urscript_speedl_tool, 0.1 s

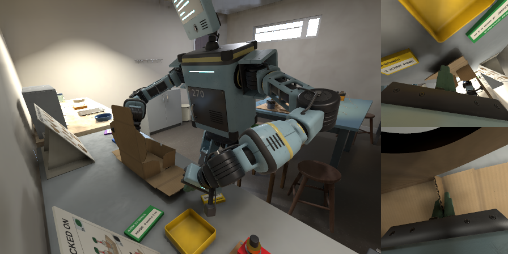R -313 432 752, -16 96 -25, -66 9 75, 2. L -24 394 463, -48 71 52, -84 -54 -4, 0. Base. Camera 455, -1 36 93, 100 4 0

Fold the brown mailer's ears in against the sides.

speedl(in_tool([0.010, 0.005, -0.020, 0.10, -0.01, 0.04]), a=5) # right
rq_move(255) # right
speedl(in_tool([-0.006, 0.034, 0.058, 0.01, -0.02, 0.03]), a=5) # left
rq_move(255) # left
set_base([0.000, 0.000, 0.00])
